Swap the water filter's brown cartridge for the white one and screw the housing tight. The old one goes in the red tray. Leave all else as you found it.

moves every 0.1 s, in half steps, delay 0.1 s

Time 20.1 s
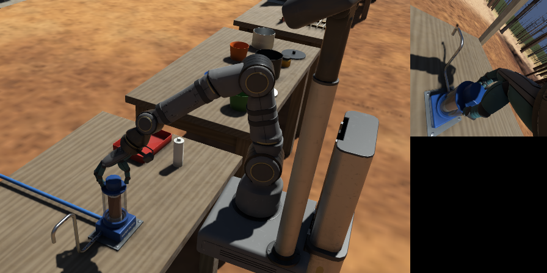C533 R449704494501600500401501487055t513506604i518573605m504573605e541616498

R498498500500564500500
R498498504500566502500
R496498504502568502500
R496498504502586502500e478508473
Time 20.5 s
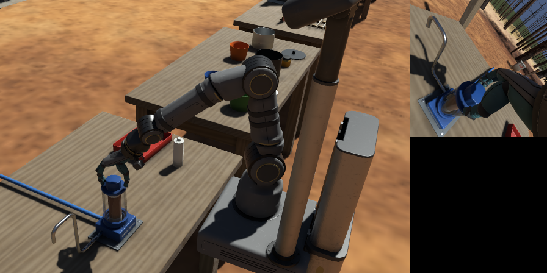C533 R449704494501600499402501522055t513506604i518573605m504573605e541616495

R496498504502610502500
R498496504502628502500
R498496504502638502500
R500498502502642502500
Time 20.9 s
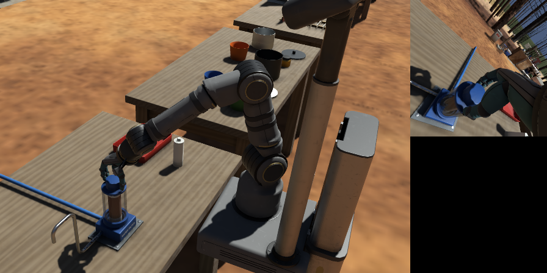C533 R448704494501600499429501570055t513506604i518573605m504573605e536618490

R500500500502644500500
R502500500502642500500
R502500500500642498500
R502500500500642498500
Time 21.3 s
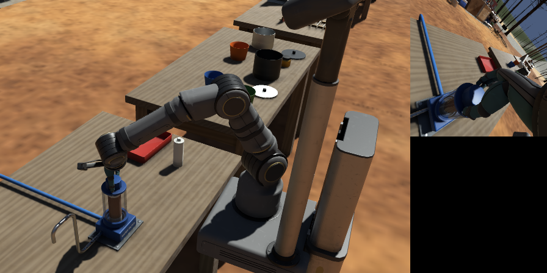C533 R448704494499600500501500600055t513506604i518573605m504573605e521625482

R502500500500640498500t500503500i500498500m500498500
R502500500500622498500t500508500i500492500m500493500
R502498500500598498500t500513500i500488500m500488500
R500498502500546500500i500488500m500488500
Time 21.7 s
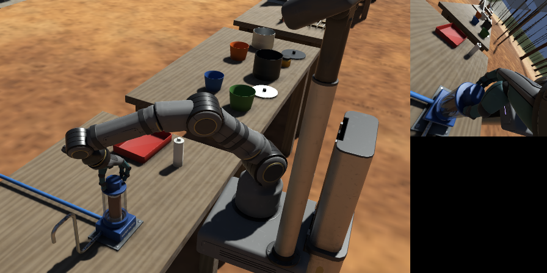C533 R448704494500600500571500570051t513508604i518571605m504571605e507637481

R500498502500494500500i500496500m500498500
R500498502500438500500t503521496i499489498m500497499
R500498502500398500500t504534489i499480495m500492497
R502498504500372500500i500479494
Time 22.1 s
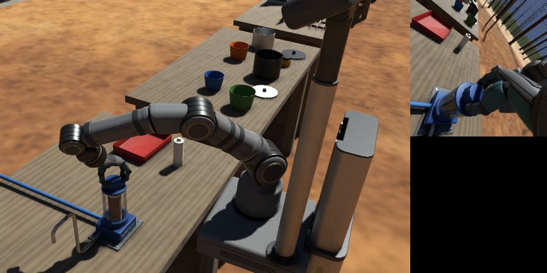C533 R448704494500600500578500563038t513514605i517565606m503565605e506639481

R502498504500360500500t503535487i500475493m501488496
R502498504500358500500t504537486i500474492m501487496
R500498504500356500500t505540483i499473491m501487496
R500498504500356500500t505539485i499475492
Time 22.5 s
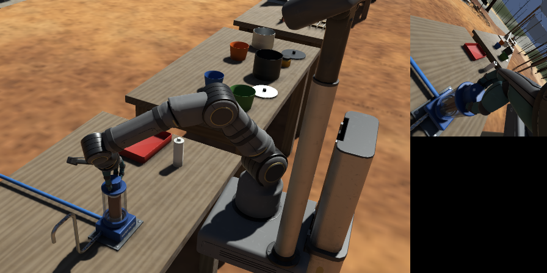C533 R448704494500600500515500599036t512515605i518564605m503563605e519627481

R500498504500356500500t504536486i499477493m500489497
R500498502500358500500t504534488i499479494m500491497
R500500502500360500500t504531490i499481495m500492498
R500500502500378500500t503528492i499483496m501493499
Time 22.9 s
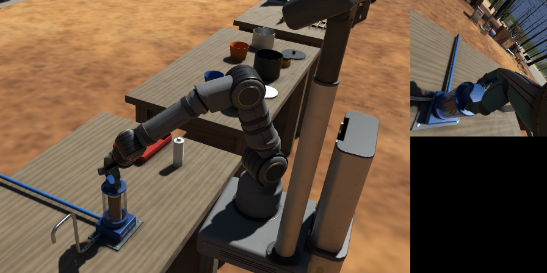C533 R448704494500600499439501579036t512515605i518564605m503563605e534619489

R500500502500400502500t503527492i499483496
R500500502500420502500t502526492
R500500502500430502500i499482496m500492498
R500500502500434500500t502529491i499479495m500490497
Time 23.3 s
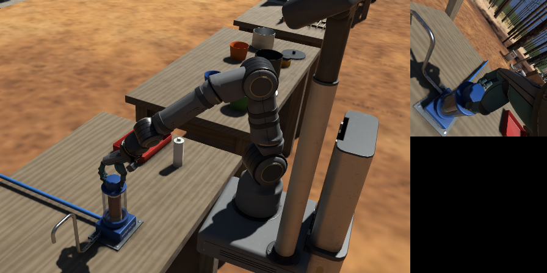C533 R449704494501600500404501529037t513516604i518565605m503564605e541616494

R500500502500436500500t502531489i499477494
R498500502500438500500t503532489m501489497
R498500502498438500500
R498498502498434500500t502532489
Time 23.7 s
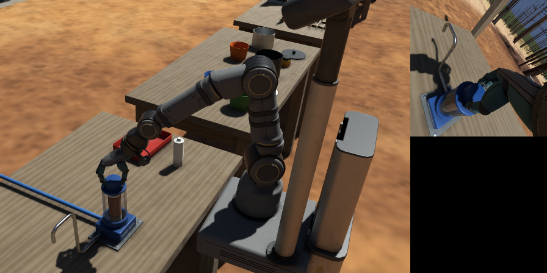C533 R449704494501600501400501493036t513516604i517565605m503564605e541616496

R498498500496414500500e466508532
R498498500496388500500
R498498500496370502500
R498498500496360502500
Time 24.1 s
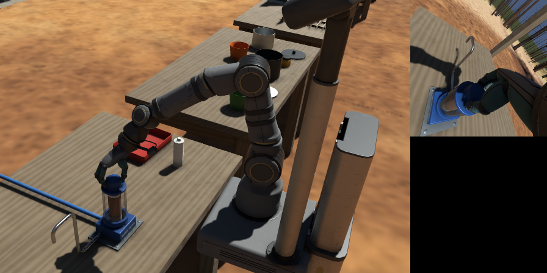C533 R449704494501600502413502451036t514516604i517565605m503564605e536617500

R500498500496358500500
R500498500496356498500t501531489i500478494m501490497
R500498500496356498500
R500498500498356498500
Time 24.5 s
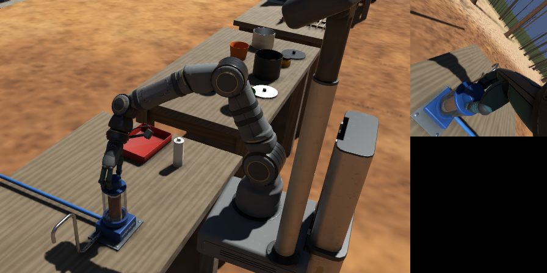C533 R448704494500600501484501401036t513515604i518564605m503563605e519627510

R502498500498358498500t501530490i499479495m501491498
R502498502500360498500t501525493i499484496m501493498
R502498502500378498500t500510498i500494499m500497499
R502498502500402498500t500499500i500501500m499500500
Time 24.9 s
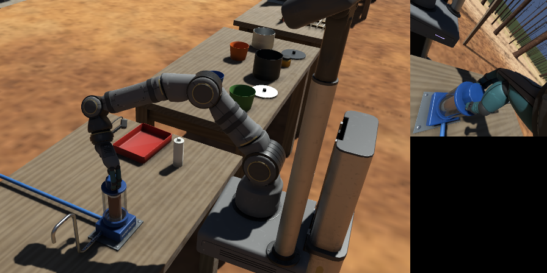C533 R448704494499600500559501419037t513515604i518565605m504564605e505639510

R502498502500438498500t500499500i500501500m500501500
R502498502500468498500t500498500i500502500m500502500
Rt500498500i500502500m500502500
Rt500495500i500505500m500505500
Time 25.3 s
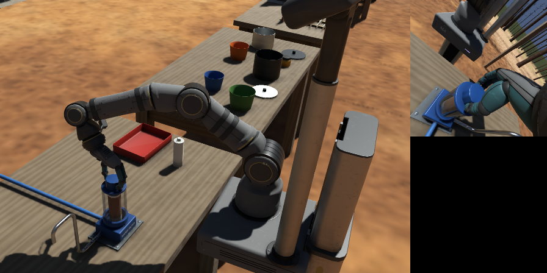C533 R448704494500600500583500444041t513513604i518567605m503565605e502643508

R500498502500498500500t500491500i500508500m500508500
Rt500493500i500505500m500506500
Rt500496500
R500500502500510500500
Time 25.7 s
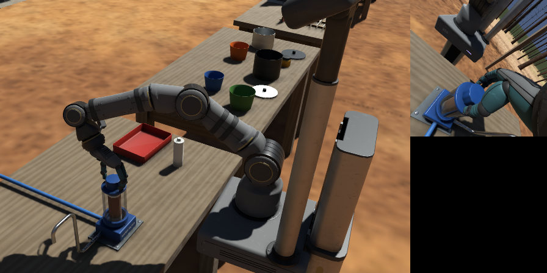C533 R448703494500600500584500446055t513506605i518573605m503572605e501643508

R500500500500532500500t500501500
R502498502500562500500e527470512
R502498502500596500500
R502498502500620500500
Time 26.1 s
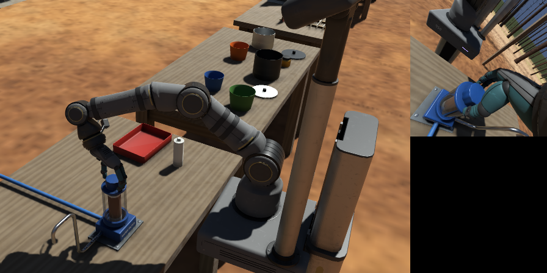C533 R448704494500600500575500434055t513505605i518573605m503573605e503641509

R500498502500634500500
R500498502500640500500
R500498502498642500500
R502498502498642502500
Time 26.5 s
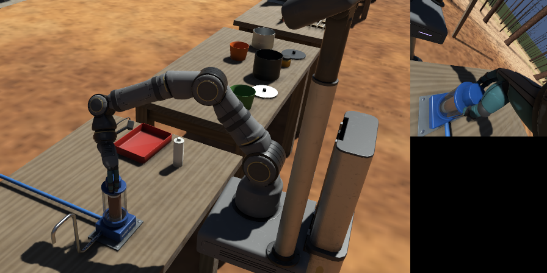C533 R448704494500600501515501401055t513506605i518573605m503573605e514630511

R502500504500642502500
R502500504500642500500
R502502504500642500500
R502500504500632500500
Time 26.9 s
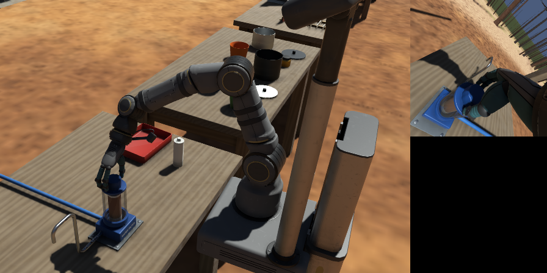C533 R448703494500600500439500421055t513506605i518573605m503573605e530620505

R500500502500608502500
R500498502500584502500
R498498502500568502500
R498498502500564502500
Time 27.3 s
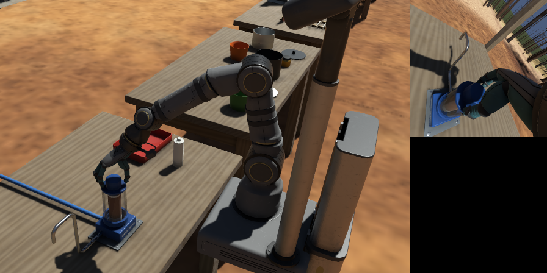C533 R449704494501600500403501475055t513506605i518573605m503573605e540617499

R498498500500562500500
R498496500500564502500
R498496502500564502500
R496498504502566502500
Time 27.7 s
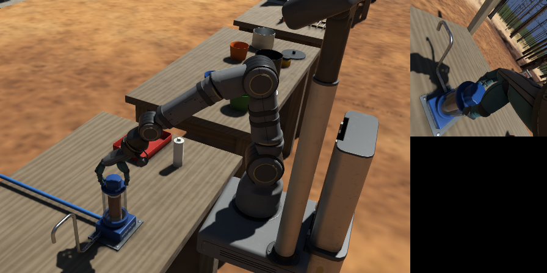C533 R449704494501600500400501509055t513506605i518573605m503573605e542616496

R496498504502578502500
R496498504502600502500
R498496504502622502500
R498496504502636502500
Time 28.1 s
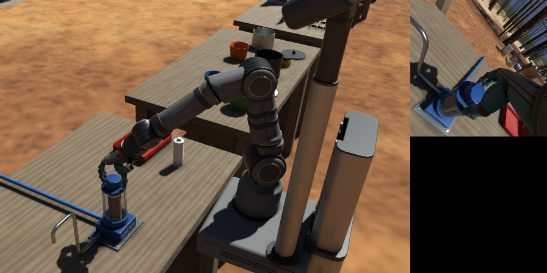C533 R449704494501600500413501550055t513506605i518573605m503573605e539617494

R498498502502642502500
R500500500502644502500e406546455
R502500500502642500500
R502500500502642500500
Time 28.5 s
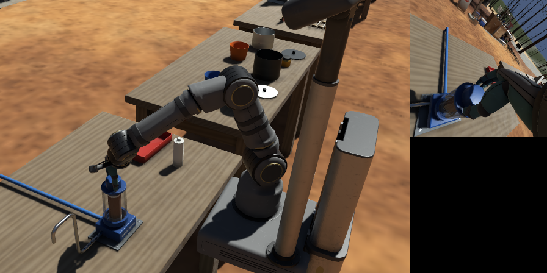C533 R448703494500600499483501599055t513506605i518573605m503573605e522624486

R502500500500642498500
R502500500500642498500
R502498502500630498500t500505500i500495500m500495500
R502498502500608498500t500511500i500489500m500489500
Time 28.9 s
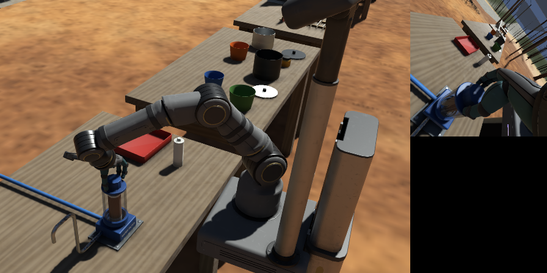C533 R448704494500600500551501586055t513506605i518573605m503573605e511633483

R500498502500568500500t500512500i500488500m500488500
R500498502500514500500t500502500i500498500m500498500
R500498502500460500500t501514498i499492499m500497499
R502498502500412500500t503528492i499482496m501492497
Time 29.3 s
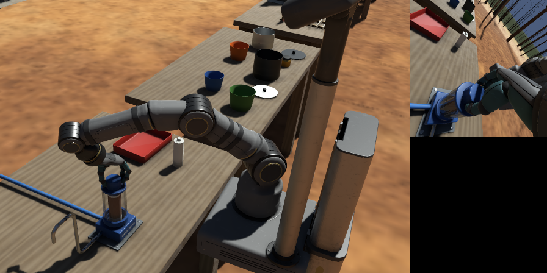C533 R448704494500600500584500554040t512513605i518565606m503565606e504640485

R502498502500382500500t504539485i499475492m501487495
R502498502500366500500t503537486i499475492m501488496
R502496504500358500500t503539484i499473491m501485496
R502496504500356500500
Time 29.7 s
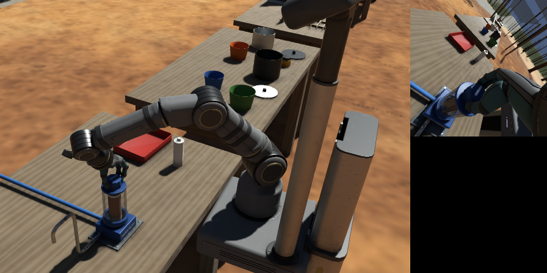C533 R448704494500600500542500591036t514515604i518564605m503563604e513631483

R502498504500356500500t503538485i499474492
R502498502502356500500t502536486i499477493m500488496
R502498502502356500500t502532489i499480494m500490497
R502498502500356500500t501528492i500482496m500491498
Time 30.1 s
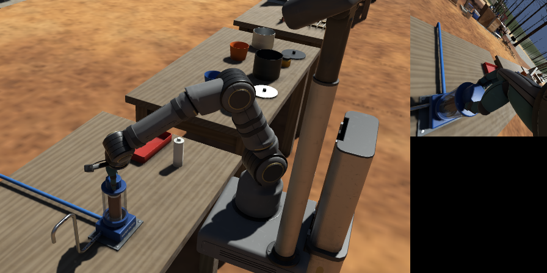C533 R448703494500600499464501593036t514515605i517563605m503563605e528621488

R502498502500368500500t500526493i500484496m501492498
R502498502500390500500t499524493m501493498
R502500502500414502500t499523494i499485497
R500500502500428502500t499524494i499483497m501491498
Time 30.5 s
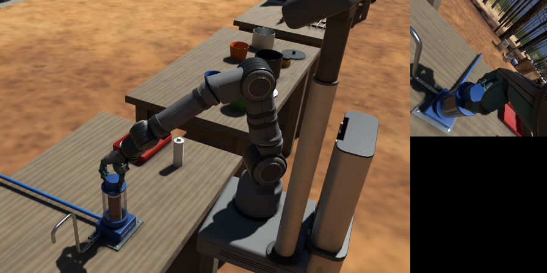C533 R448703494501600500410501544036t514515605i519564605m503564605e540616494

R500500504500434502500t501528491i499480495m501489497
R500498504500436500500t501531490i499477494m501487497
R500498504500436500500
R500498504498436500500t502532489i498477493m500487496
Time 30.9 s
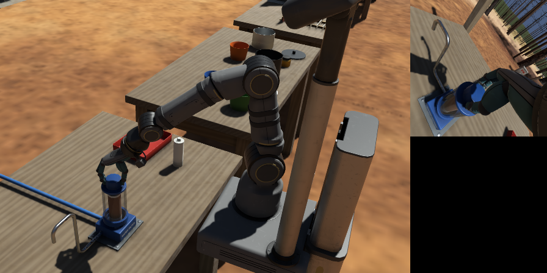C533 R449703494501600500400501506036t513516604i519564606m504564605e542616496

R500498504498436502500
R500498504498422502500
R498498502498398500500
R498498502496376500500
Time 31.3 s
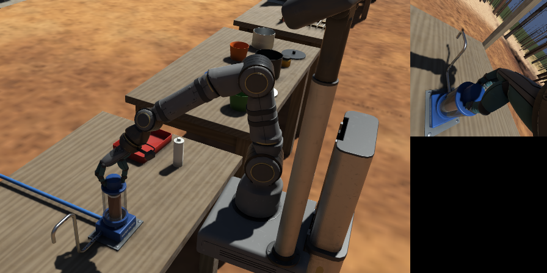C533 R449703494501600501405501470036t513516604i518564605m503564605e540616498

R498498502496364502500t502531490i499478494m501488497
R498496504496358502500
R498496502496358502500t501530490i499480494m501489497
R498498502498358500500
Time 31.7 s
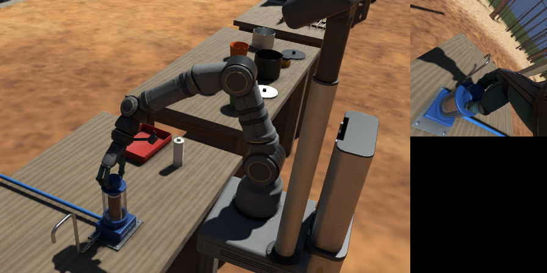C533 R449703494500600501448501414036t513515605i518564605m503563605e528621505

R500498502498358500500t500528491i499481495m501491497
R500498502500358498500i499482496m501491498
R500498502500358498500t500528492
R498498502500370498500t500515497i500491498m500495499
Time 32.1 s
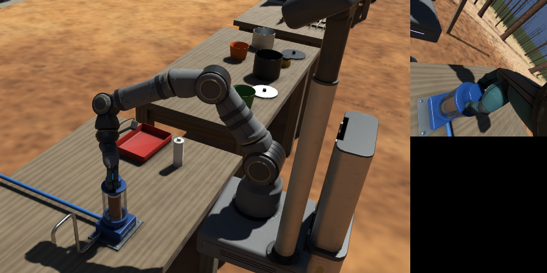C533 R449703494499600500526501403036t513514605i518563605m503563605e513631510

R498498502498392498500t501500500i500499500m500499500
R500498502498424498500t500499500i500501500m500501500
R500498502500456500500t499498500i500501500m500501500
Rt499498500i500501500m500502500
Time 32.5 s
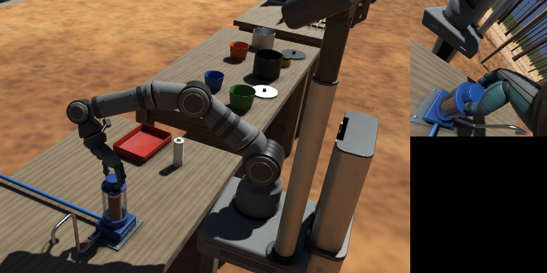C533 R448703494500600500579500439039t515513605i518565605m503564605e502642508

Rt499497500i500502500m500503500
Rt499492500i500508500m500509500
Ri500509500
Rt499495500i500506500m500505500
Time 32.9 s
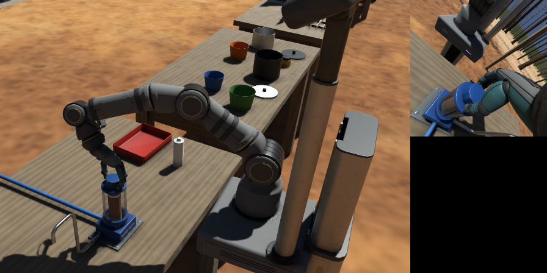C533 R448703494500600500584500446046t514510605i518568605m503568606e502643507

R500498502500504500500i500501500
R500498502500522500500
R502498502500548500500t500501500
R502500500500582500500
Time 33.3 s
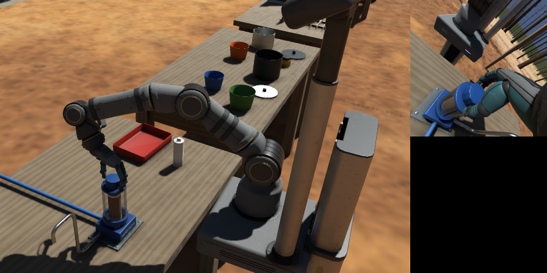C533 R448703494500600500582500443056t513505605i518574606m503573606e502642507

R502498500500612500500
R500498502500630500500
R500498502498640500500e584424497
R500498502498642500500
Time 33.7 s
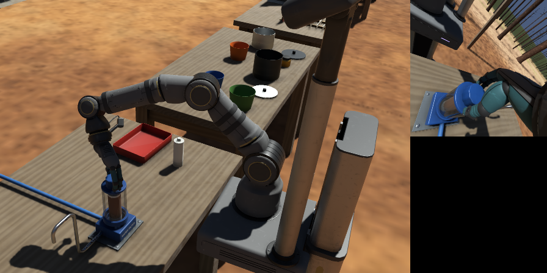C533 R448703494500600501541501409055t513506605i518573606m503573606e510634511

R502498502498642500500
R502498504500642500500
R502500504500642500500
R502500504500642500500
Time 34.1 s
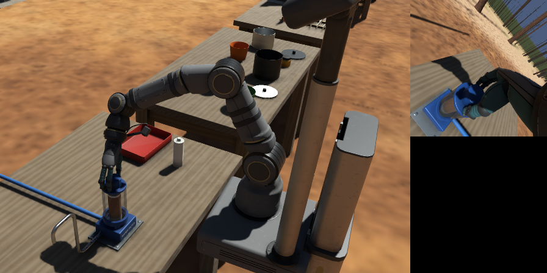C533 R448703494500600500463500407055t513506605i518573606m503573606e525623507

R502500504500638500500
R502500504500618502500
R500498502502594502500
R498498502502574502500
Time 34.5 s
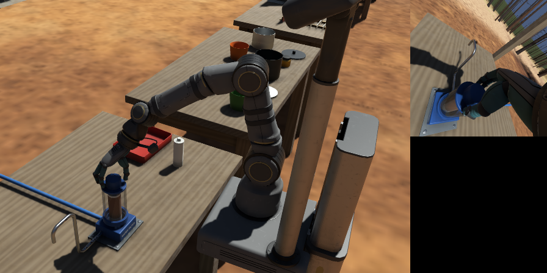C533 R449703494501600500409501459055t513506605i518573606m503573606e538617500

R498498502500566502500
R498498500500564502500
R498498500498564502500
R496498502500564502500
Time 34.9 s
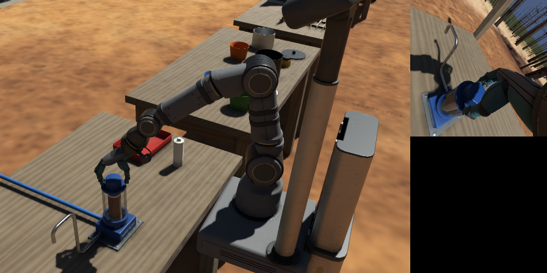C533 R449703494501600500400501498055t513506605i518573606m503573606e542616497

R496498504500566502500
R496498504502572502500
R496496504502594502500
R498496504502616502500
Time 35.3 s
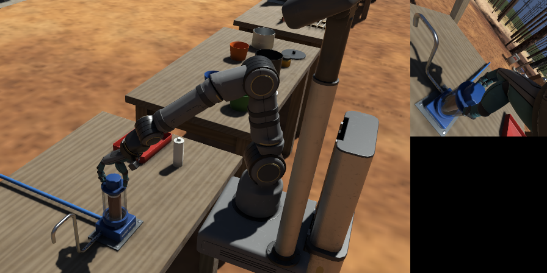C533 R449703494501600499406501534055t513506605i518573606m503573606e541616495

R498496504502634502500
R498498502502640502500
R500498502502642502500
R502500500502642500500
